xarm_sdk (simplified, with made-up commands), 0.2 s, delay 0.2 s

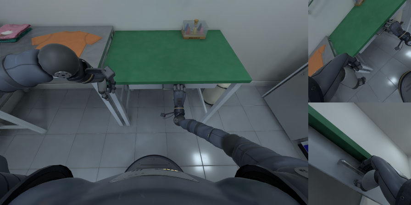R 621 -139 674, 98 1 -19, 19 0 98, 23, tips 15 27 124, 21 67 125, 4 64 125, -12 66 122, -27 68 109. L 405 183 884, -17 3 -98, -96 20 17, 27, tips 15 -26 124, 21 -68 125, 4 -68 125, -12 -68 122, -27 -70 109. Base. Head 0 57. Camera 120 0 1264, 54 0 -84, 0 -100 0
right.set_servo_cartesian([620.8, -138.8, 673.6, 100.9, 0.1, 90.8])
right.set_gripper_position(207)
right.move_thumb(14.7, 27.0, 124.3)
right.move_index(21.1, 66.6, 125.2)
right.move_middle(3.9, 64.3, 124.7)
right.move_ring(-12.4, 66.1, 121.6)
right.move_little(-27.1, 67.7, 109.4)
left.set_servo_cartesian([405.2, 183.4, 884.1, 170.0, -0.1, -101.7])
left.set_gripper_position(241)
left.move_thumb(15.1, -25.8, 124.4)
left.move_index(20.6, -67.8, 125.2)
left.move_middle(3.9, -68.1, 125.2)
left.move_ring(-12.4, -68.4, 121.9)
left.move_little(-27.5, -70.0, 109.3)
base.move(0.0, 0.0, 0.0)
head.move(-0.1, 57.4)

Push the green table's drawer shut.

right.set_servo_cartesian([614.7, -139.5, 675.7, 100.8, 0.1, 90.8])
right.set_gripper_position(283)
right.move_thumb(14.7, 24.3, 124.3)
right.move_index(21.0, 69.1, 125.4)
right.move_middle(3.9, 72.8, 125.6)
right.move_ring(-12.3, 69.2, 121.6)
right.move_little(-27.1, 71.7, 109.4)
left.set_servo_cartesian([404.8, 183.4, 884.6, 170.1, -0.1, -101.7])
left.set_gripper_position(245)
left.move_thumb(14.9, -25.3, 124.3)
left.move_index(20.6, -67.9, 125.2)
left.move_middle(4.1, -68.4, 125.6)
left.move_ring(-12.4, -67.8, 121.9)
left.move_little(-27.4, -70.1, 109.3)
